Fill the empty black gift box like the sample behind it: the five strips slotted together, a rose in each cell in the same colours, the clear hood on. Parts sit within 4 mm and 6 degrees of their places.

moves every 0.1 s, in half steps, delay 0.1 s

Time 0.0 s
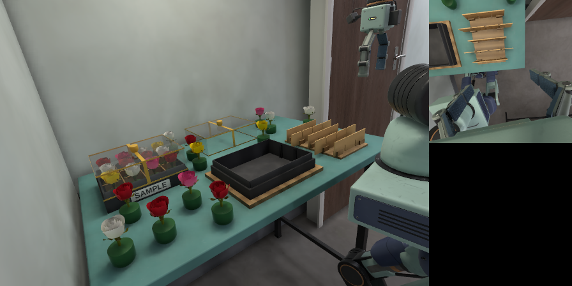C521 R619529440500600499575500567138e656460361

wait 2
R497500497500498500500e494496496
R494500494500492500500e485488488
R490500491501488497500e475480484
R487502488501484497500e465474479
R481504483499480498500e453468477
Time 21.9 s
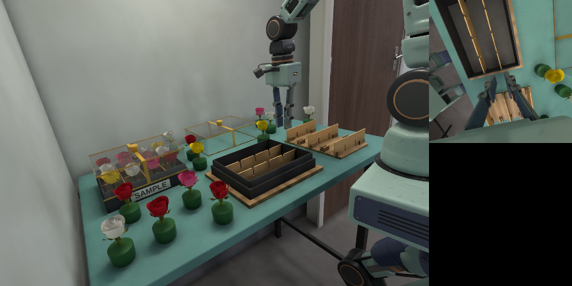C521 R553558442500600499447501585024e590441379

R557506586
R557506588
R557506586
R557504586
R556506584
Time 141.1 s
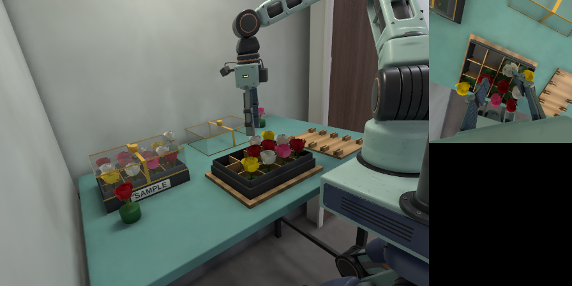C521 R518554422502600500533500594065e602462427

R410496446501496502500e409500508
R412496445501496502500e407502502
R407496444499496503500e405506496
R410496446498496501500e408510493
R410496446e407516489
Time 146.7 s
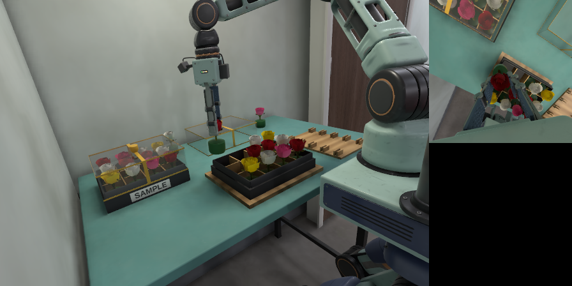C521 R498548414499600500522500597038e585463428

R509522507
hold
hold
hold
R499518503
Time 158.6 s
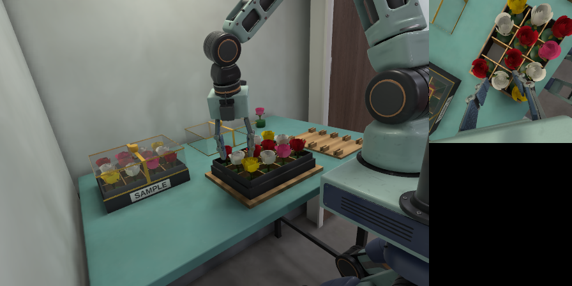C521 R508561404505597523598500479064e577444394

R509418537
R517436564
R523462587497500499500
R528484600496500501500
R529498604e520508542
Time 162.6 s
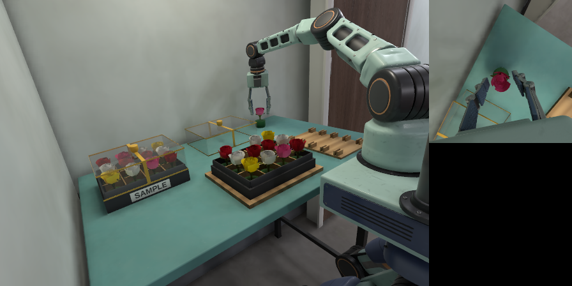C521 R546570533503599512598499478064e590494450

hold
R500500500500500500474
hold
hold
hold
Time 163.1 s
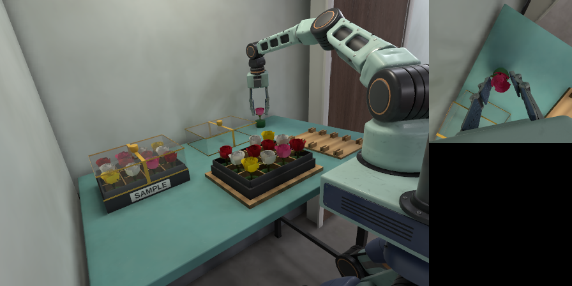C521 R546570533503599512598499478041e590494450

hold
R500500500500500500497
hold
hold
hold
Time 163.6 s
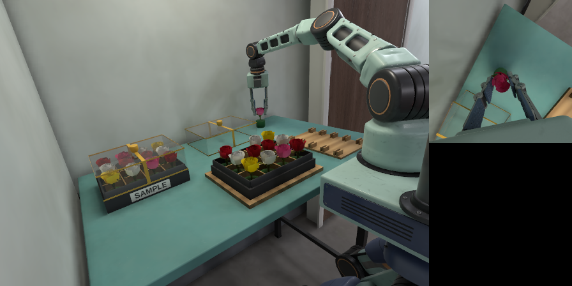C521 R546570533503599512598499478038e590494450

hold
R499482498
R497462492
R493438475
R488426455
R480428433e523436464
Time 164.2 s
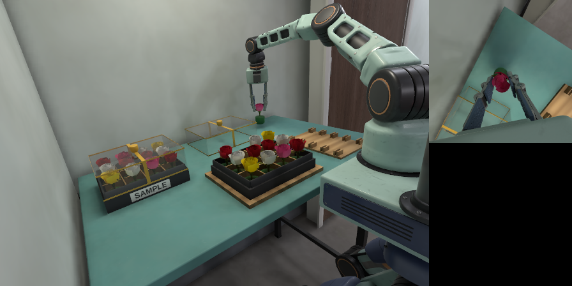C521 R545561530503599512598499478038e591485446

R474442418
R473456408498500501500
R471464404
R470470400
R469474398e511448449
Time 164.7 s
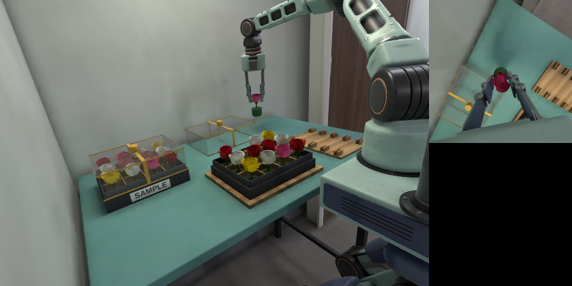C521 R538548506503599512598500478038e596467433

R469476398e507454450
R471476402e502456448
R470474400e500458447
R469474398
R471476402
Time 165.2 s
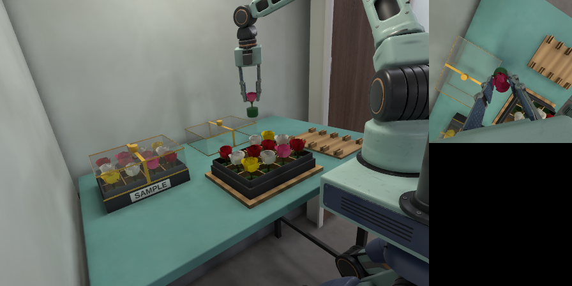C521 R529541479503599513598500478038e597455417

R470476400
R469474398
R471474402e492472443
R471474402
R470476400
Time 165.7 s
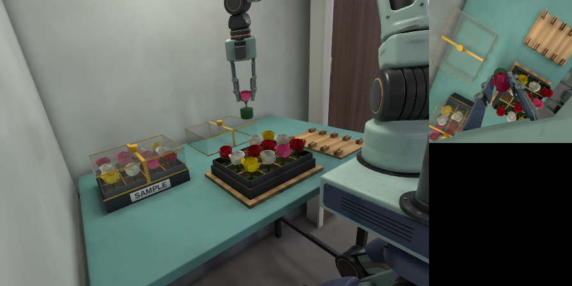C521 R521535452503599513598500478038e593445400

R470480400
R471490404e486484439
R477510419
R483534440
R490564465
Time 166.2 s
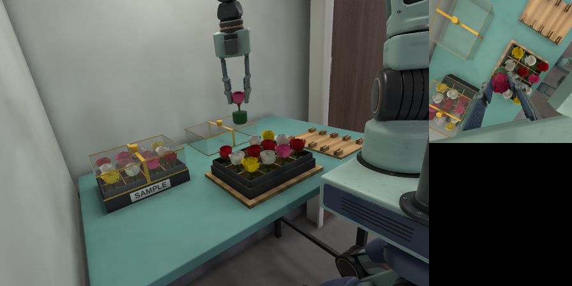C521 R513534428503599513598500478038e589441385

R497580486
R499570498e494512553
R500550500498500501500
R500526500
hold
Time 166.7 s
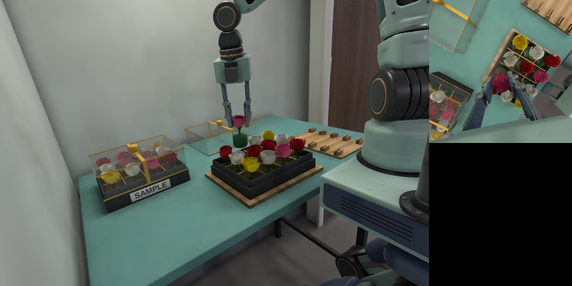C521 R513551424503599512598499478037e587444395

hold
hold
R499518504
R502538506
R501552504
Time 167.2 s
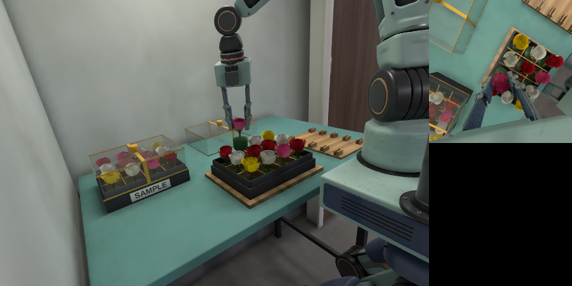C521 R513553425503599512598499478038e586445398

R500556500
R499554498
R500546500e488516530
R500534500e492514526
R500524500
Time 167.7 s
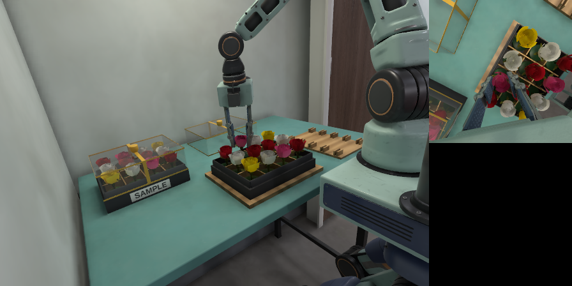C521 R513567425503599512598499478038e582449406

R502512499
R500504500500500500527
hold
R500500500
hold
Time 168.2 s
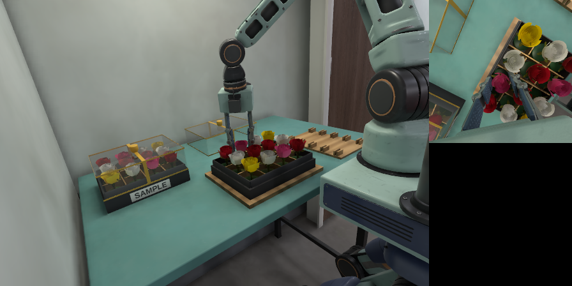C521 R513570425503599512598499478056e582449407

hold
hold
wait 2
R500482500
R500458500500500500488
R499432503
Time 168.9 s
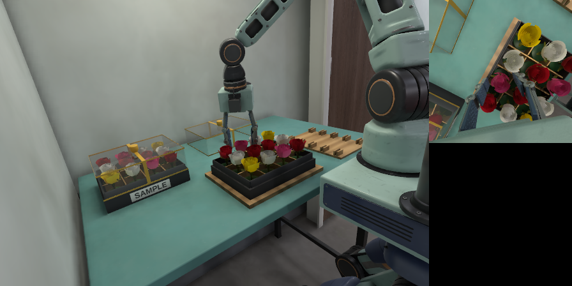C521 R513567425503599512598500478065e583448404

R499416509500498500500e525480459
R493418532498490501500
R486434560497482499500
R480462584495474498500
R477486594495470498500e497542586
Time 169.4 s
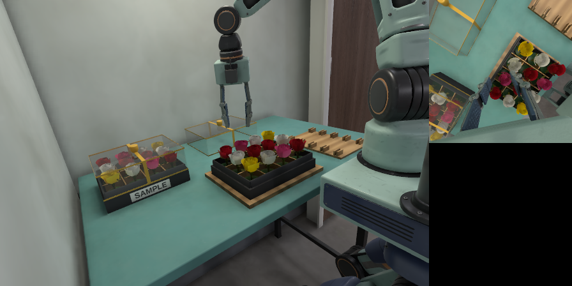C521 R511548434502599511599499487053e588448405

R477500600496470499500e495552591
R477506602496470499500e488554585
R477506602497468499500e483556576
R476506598498470501500e480558567
R476508598498470501500e474562563
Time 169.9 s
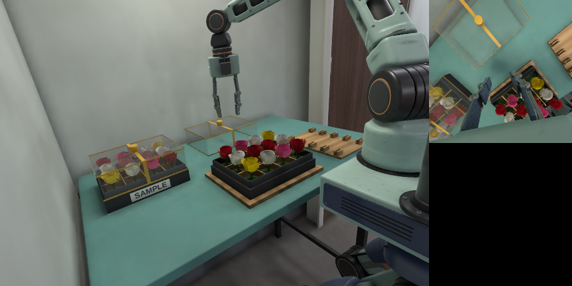C521 R505547461501600505599498517053e584463428

R478508597498470501500e467562557
R476506598497470499500e458564549
R477506600497470499500e448568544
R477516594498470501500e443570536
R481524582498474501500e444570527
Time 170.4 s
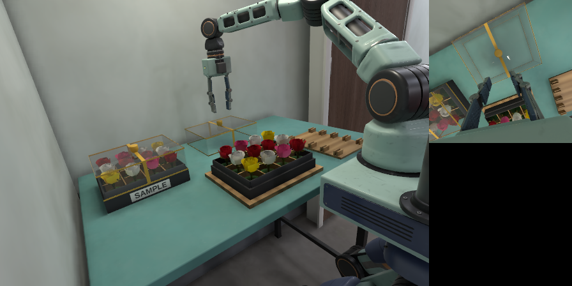C521 R499549488500600501590499544053e571482442

R488530553500484500500
R493534528502492499500
R497520510
hold
hold
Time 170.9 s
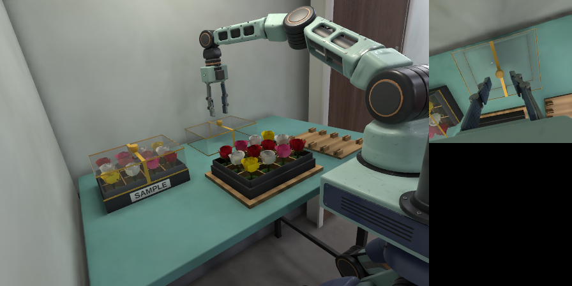C521 R497556498501600499584500554053e565490444

hold
hold
R499518496
R498536494
R499544496
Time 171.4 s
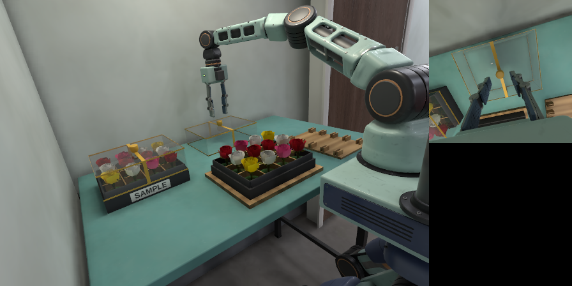C521 R496558497501600500584500554053e566490445

R500542500
R500534500
R500524500
R500512500
R500504500
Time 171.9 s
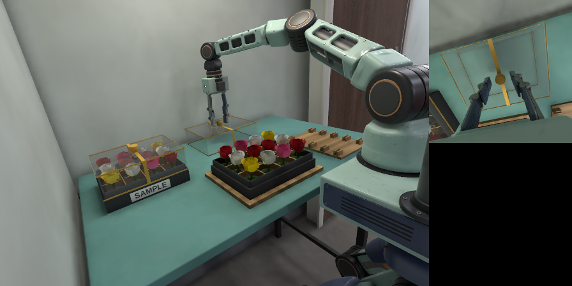C521 R496567497501600500584500553053e567493446

hold
R499500498500500500469
hold
R500500500
hold
hold
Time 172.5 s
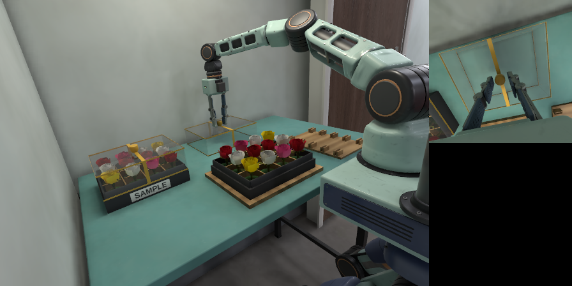C521 R496567497501600500584500553026e567492446

R500500500500500500494
hold
hold
R500484500
R501464496
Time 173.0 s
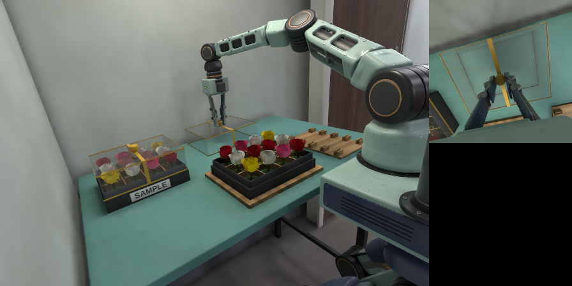C521 R496567497501600500584500553025e567492446

R505438485e509474490
R510422475e518462485
R517416460e530448478
R524420442
R529428428
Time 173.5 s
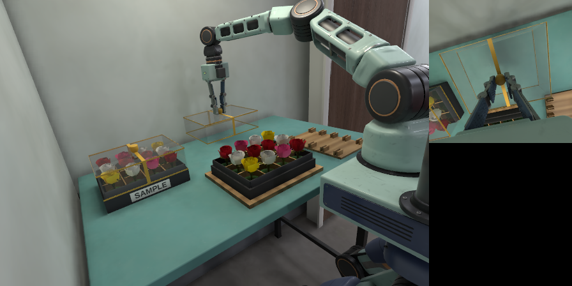C521 R499549490500600500585499553025e574480441

R531438421
R531448416
R534454411e554444455
R537460408e553450453
R537464408
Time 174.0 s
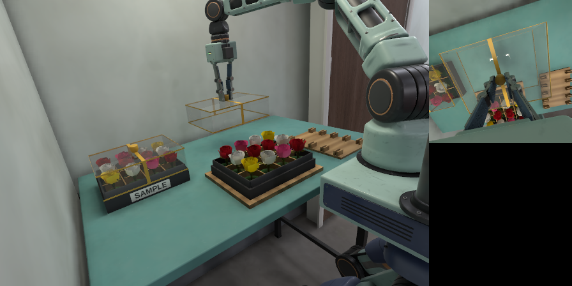C521 R507534468500600501585499553025e588463428

R537468408
R536472406e546452434
R537476403498498501500e546458432
R537482403e544462427
R537492403e540468430
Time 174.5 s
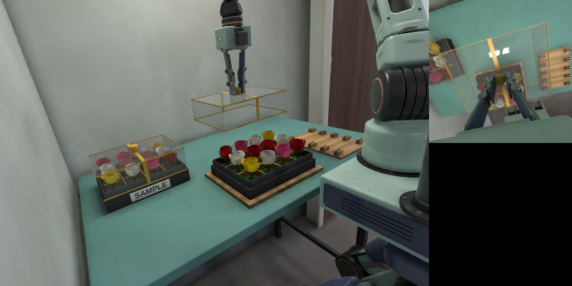C521 R517527442500600501584499554025e601450408

R536506406e541480444
R534528413
R531548423
R522566443
R512574468
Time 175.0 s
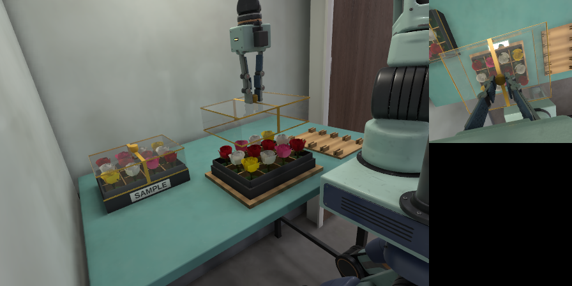C521 R526535419500600501584499554025e610447398

R505564485
R502544495
R499520498
hold
hold
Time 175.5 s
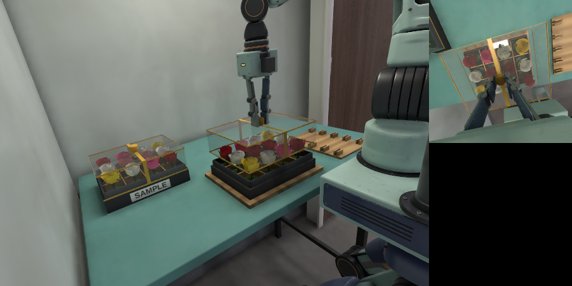C521 R527547416500600500584500554025e608446399

hold
R502512499498502501500
R501526497
R501528497
R501522497
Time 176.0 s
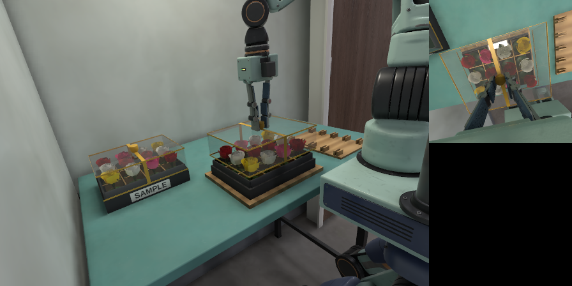C521 R527552415500600499585500553025e606446399

R500518500
R500518500
R500516500
R500514500
R500512500
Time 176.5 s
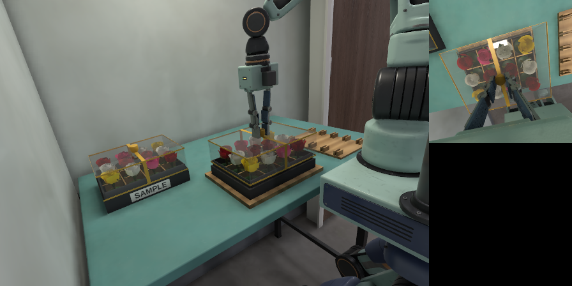C521 R527556415500600499585500553025e604446399

R500512500500500500527
R500508500
hold
hold
hold
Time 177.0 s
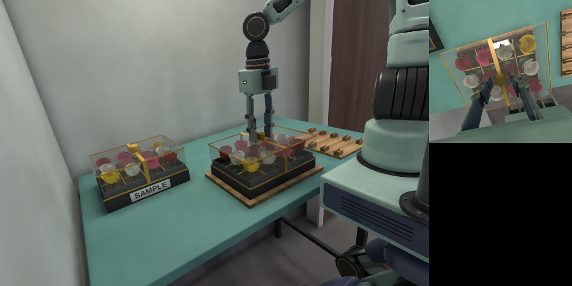C521 R527558415500600499585500553052e603446399

hold
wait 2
R500478500
R500454500
R500428500
R500408500
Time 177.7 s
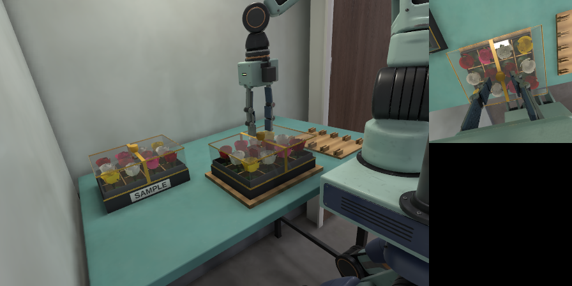C521 R527549415500600499585500553052e607446398

R500398500
R502404499
R500424500
R500446500
R500472500
